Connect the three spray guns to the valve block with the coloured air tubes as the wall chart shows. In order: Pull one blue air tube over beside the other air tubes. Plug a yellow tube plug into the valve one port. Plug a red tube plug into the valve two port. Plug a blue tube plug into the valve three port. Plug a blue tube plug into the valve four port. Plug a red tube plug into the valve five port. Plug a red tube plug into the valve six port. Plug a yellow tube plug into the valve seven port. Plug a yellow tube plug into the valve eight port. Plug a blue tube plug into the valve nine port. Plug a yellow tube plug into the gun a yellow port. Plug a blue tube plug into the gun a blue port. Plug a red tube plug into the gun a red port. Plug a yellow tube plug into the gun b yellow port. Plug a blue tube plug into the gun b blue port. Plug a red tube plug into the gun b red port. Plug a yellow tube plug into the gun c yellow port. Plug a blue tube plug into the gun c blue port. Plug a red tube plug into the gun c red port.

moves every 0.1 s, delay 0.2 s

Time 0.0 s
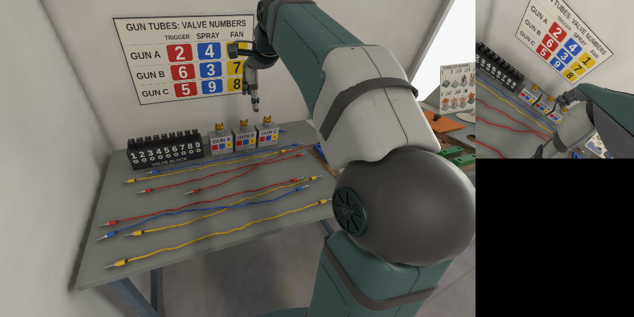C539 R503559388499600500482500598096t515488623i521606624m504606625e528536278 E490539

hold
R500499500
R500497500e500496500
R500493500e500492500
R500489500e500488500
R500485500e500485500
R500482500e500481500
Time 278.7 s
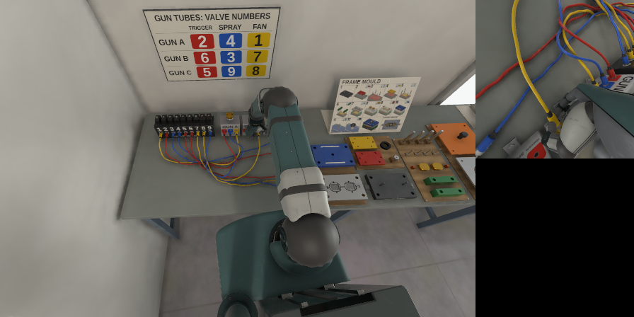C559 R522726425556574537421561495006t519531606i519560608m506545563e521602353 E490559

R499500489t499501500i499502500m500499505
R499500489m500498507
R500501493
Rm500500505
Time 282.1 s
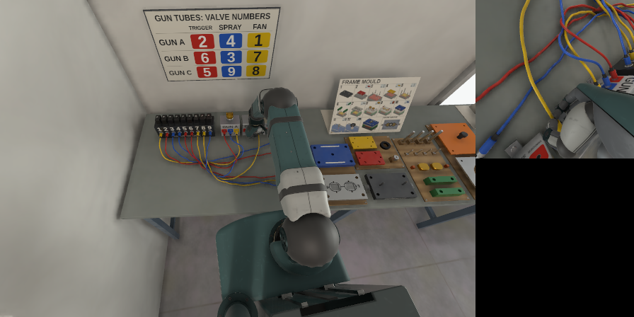C559 R523727425556575536421561495000t519537605i519554608m507545563e521602354 E490559

hold
hold
Rt501515491i504485489m500500501
Rt499506498i501496495m500499505
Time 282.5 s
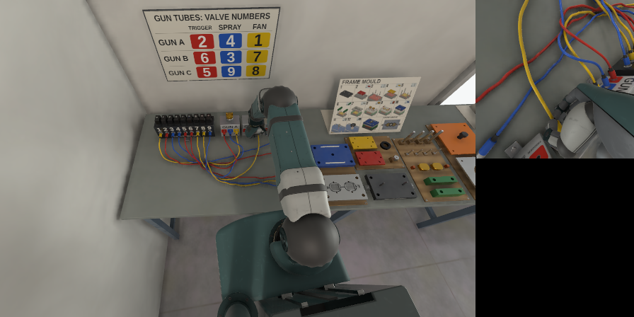C559 R522727424556575536421561495000t519537606i519554608m507545563e521602353 E490559

R499499500t499495501i499508498m500500506
Rt499491501i499512499m500499509
Rt499490501i498512500
Ri499506501m500500505
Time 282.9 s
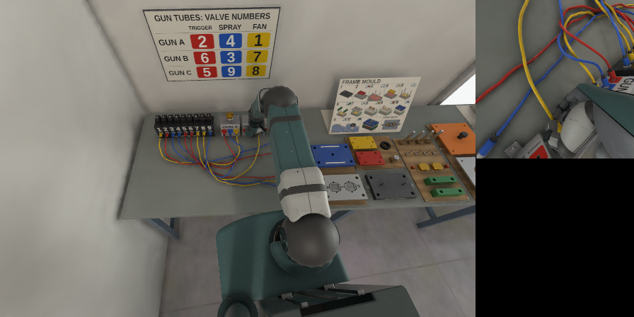C559 R522727424556575537421561495004t518533606i518560607m507544569e521602353 E490559

Rt500498500
R501500500
hold
hold
R497496497
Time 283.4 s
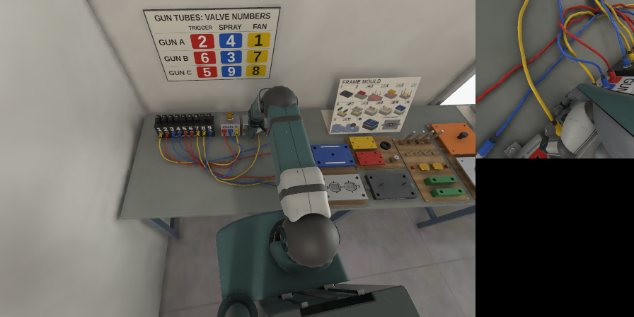C559 R522727424556575537421561495013t518527607i517567608m507544574e521602353 E490559

R492487491500499500500
R491478483503503502500
R495471476506510504500
R503474478509517507500
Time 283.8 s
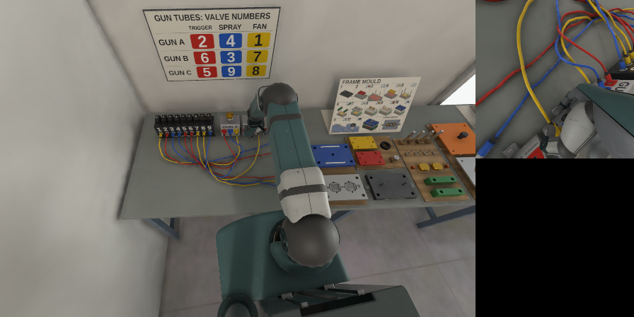C559 R520722421555574537421561497013t518527607i517567608m507544574e520595352 E490559

R512486488510522509500
R519497497511525510500
R522502502511526511500
R523502503512525512500
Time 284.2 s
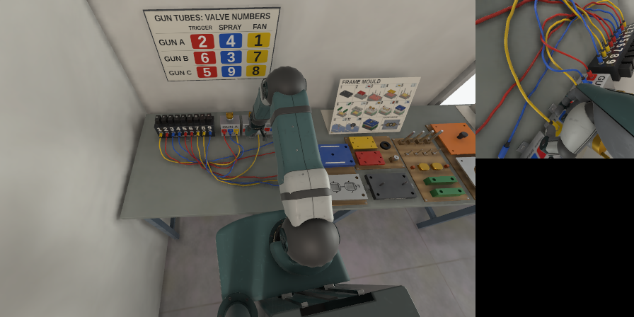C559 R524715415557576532418549529013t518527607i517567608m507544574e523584349 E490559

R522502502512525512500
R523502503512524513500
R524504503513524514500
R529508504513523513500
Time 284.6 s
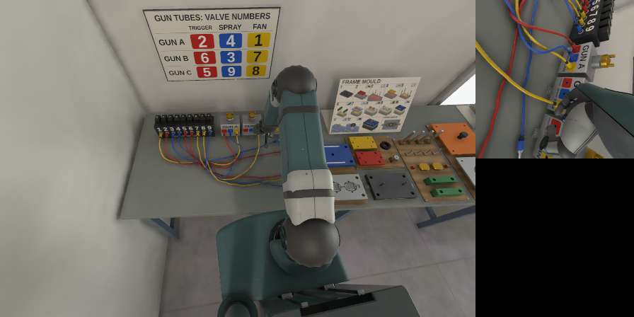C559 R533716416552581525428527564013t518527607i517567608m507544574e529584349 E490559

R535515504511521512500
R535518504509518509500
R529517503506512506500
R518512502503507503500
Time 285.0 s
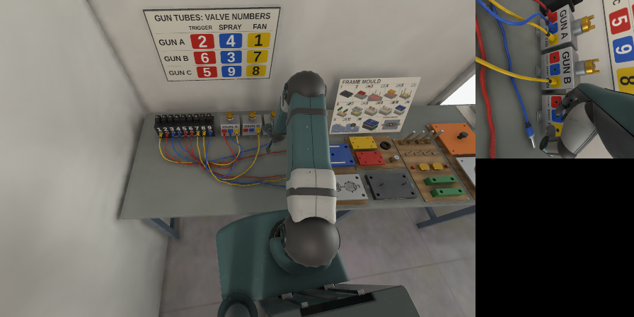C559 R545722417545586523449504586013t518527607i517567608m507544574e537591351 E490559

R508505501
hold
R501500500
hold
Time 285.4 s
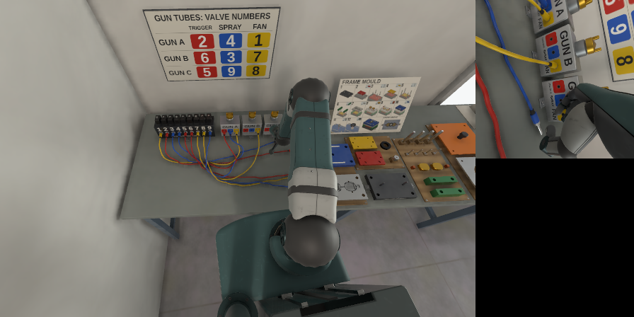C559 R550725418544587523454500589013t518527607i517567608m507544574e540594352 E490559

R500504501
R499511503500501501500
R499519504499501502500
R499524504499501502500
R500523503
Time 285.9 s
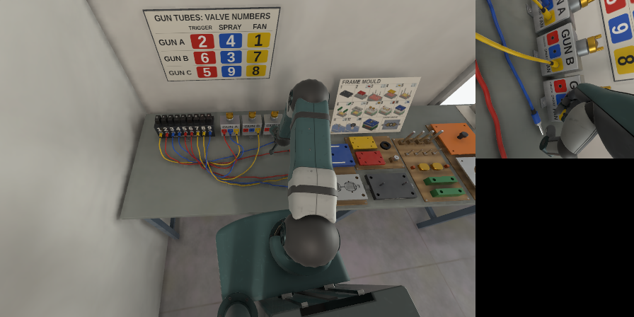C559 R550728419544587522455500589013t518527607i517567608m507544574e540599353 E490559

R500519502
R500513501
R499506500500500500500
hold
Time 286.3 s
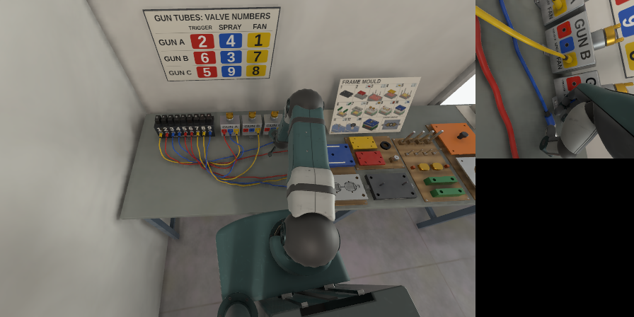C559 R550737420543588521456500590013t518527607i517567608m507544574e540607354 E490559

hold
Rt500505500i501495501
hold
Ri501495500
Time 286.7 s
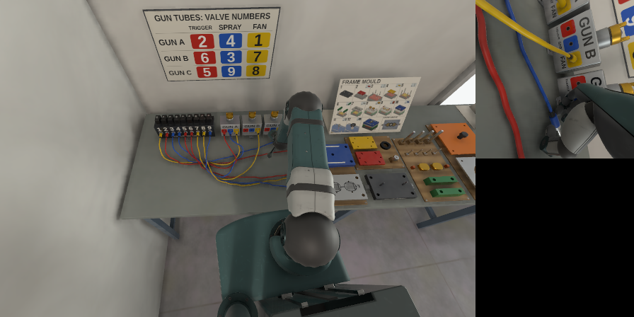C559 R550737420543588521456500590011t518528607i518565608m507544574e540607354 E490559

Rt500502500i500495500
Rt500502500i500495500
Ri500495500
Rt500499499i500499499
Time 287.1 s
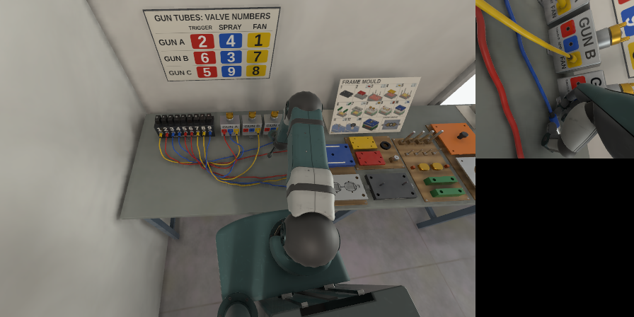C559 R550737420543588521456500590004t518532607i518559608m507544574e540607354 E490559

Rt501503497i501497497m500500498
Rt501507496i501494496m500500497
Rt501505498i501496498m500500497
Rt500501499i500498499m500500497
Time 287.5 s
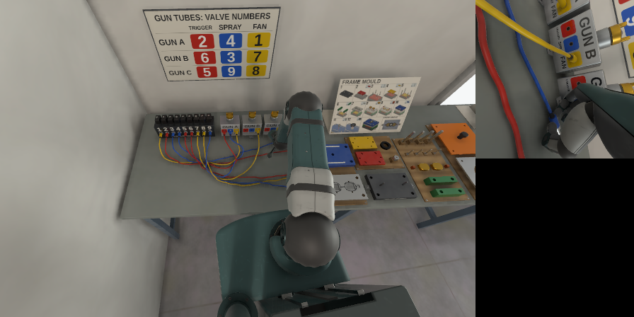C559 R550738420543588521456500590002t518533606i519558607m507544572e540607354 E490559

Rm500500497
Ri500498499m500500497
Rm500500497
Rt500502499i501496499m500500497
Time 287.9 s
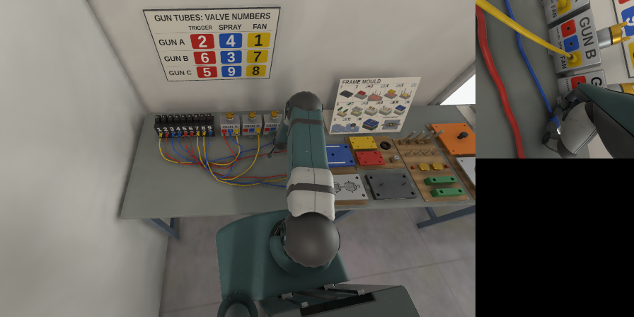C559 R550738420543588521456500590003t518533606i518558607m507544568e540607354 E490559

hold
Rm500500497
hold
hold
R500491499t500504498i501494498m500501499
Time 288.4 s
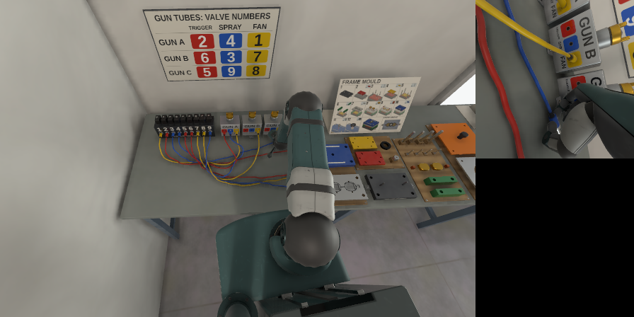C559 R550737420543588521456500590002t518534606i519558607m507544564e540607354 E490559

R500481497t500505498
R501470491498498498500t500506497i501493497
R500464484496495496500
R493464482493491493500t500507497i501493496m500500499
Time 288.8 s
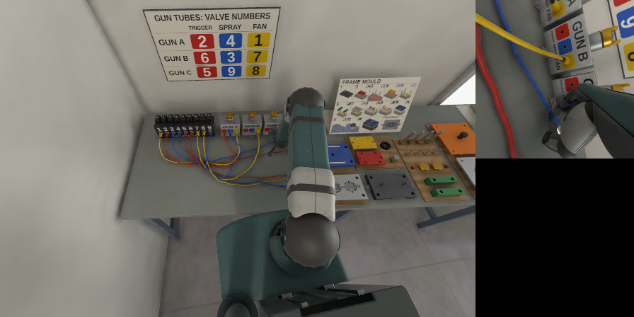C559 R550730418544588521455501589002t518533606i519557608m507545563e540599353 E490559

R486470483491486491500t500508496i501491495
R479482489490482490500t501510495i502490494
R475492495489481490500t501511495i502489494
R473498498489480490500t501510495
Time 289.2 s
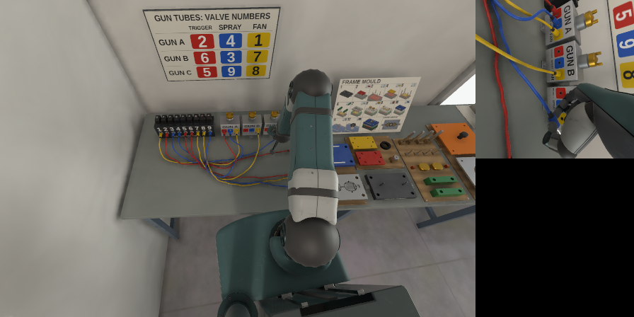C559 R545718412550584520441517579002t518534606i519557608m507545563e536585349 E490559

R472499499490480491500t501506498i500494497
R471499499491480491500t501506497
R471499499491480491500
R471499499491479492500i500493496
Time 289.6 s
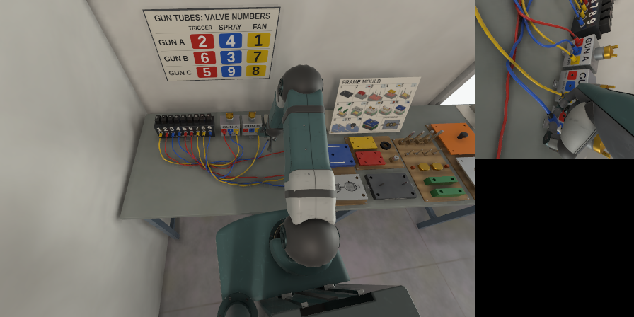C559 R534717411555580523425536555002t518534606i520557608m507545562e529583349 E490559

R472500499491479492500
R472500498492479493500t501508496i501491495
R472500498492479493500t502510495i502490494
R472501500492479493500t502511494i503489493
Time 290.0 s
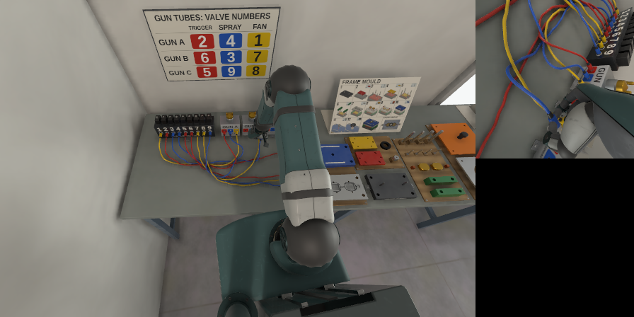C559 R522717410557577531418551525002t518534606i518557608m507545562e522584348 E490559

R475505502492480493500t502512494i503488493
R486514509493484495500t502514493i501486492
R496522515494489496500
R503522515496494498500i496487491
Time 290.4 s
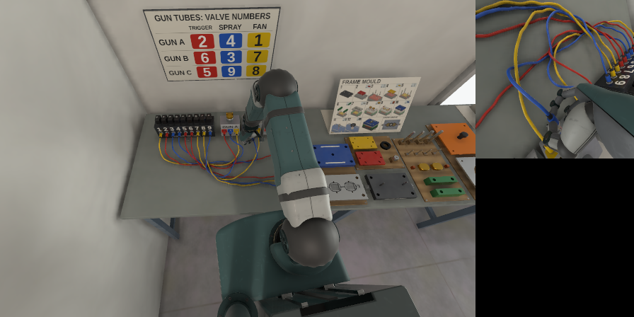C559 R513720412554575538420560496000t517535606i526556608m507545562e516588349 E490559

R505517512
R503508506500500500500
hold
R500500500t502510495i502489493
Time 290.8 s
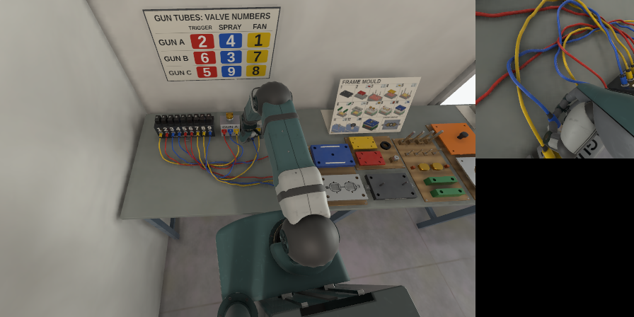C559 R514727417554575538422561489001t518534606i519557608m507545562e516598352 E490559

Rt502506498i501493496
hold
hold
R500499501498502500500t501507497
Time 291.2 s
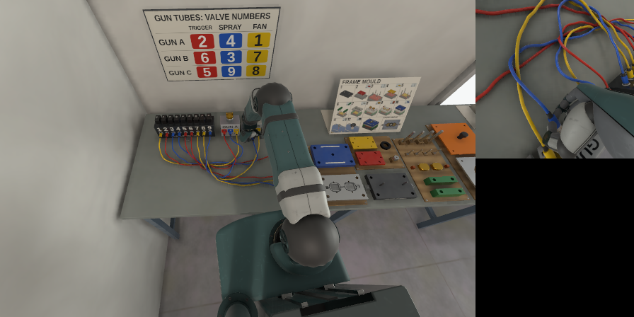C559 R514727417554575538422561489002t519533607i518557608m507545562e516598352 E490559

R500499503495505500500
R500500505493507500500
R500500507493507500500
R500500508495505500500
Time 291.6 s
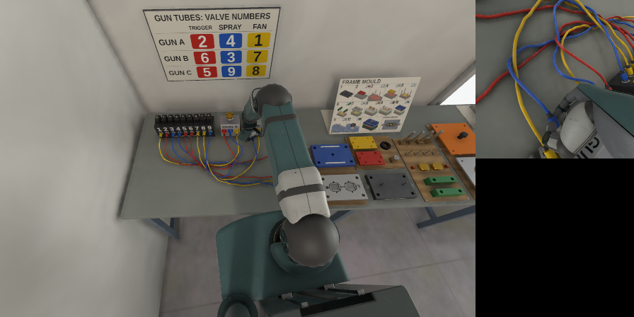C559 R514727418556577531421561490002t519533607i518557608m507545562e517600352 E490559

R500499510
R500500507
hold
Rt501509496i502491495
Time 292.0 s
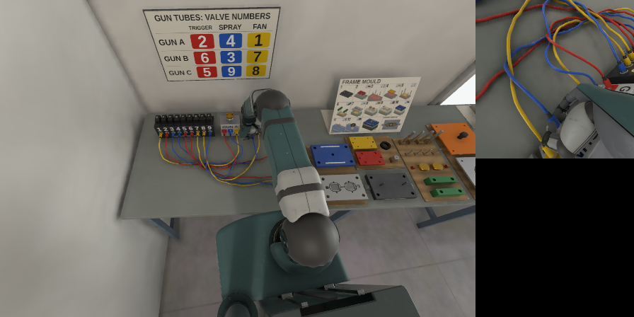C559 R514727421557579525421560491002t518533607i518557608m507545562e517605353 E490559

Rt501507497i502493496
hold
R500500500503499500500
R500500501506497501500
R499499501508497501500
